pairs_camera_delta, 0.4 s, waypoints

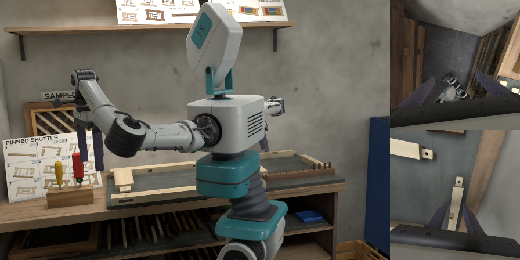R 408 109 2255, 29 93 23, -21 -17 96, 48. L -325 101 1213, 4 98 19, -57 -14 81, 128. Base. Camera 620, -4 -98 -19

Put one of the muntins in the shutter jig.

R: position x=+0 y=+35 z=+9 rotation rx=+0.1 ry=-0.5 rz=-0.2 | base forward=+0 left=+0 turn_left=+0.0
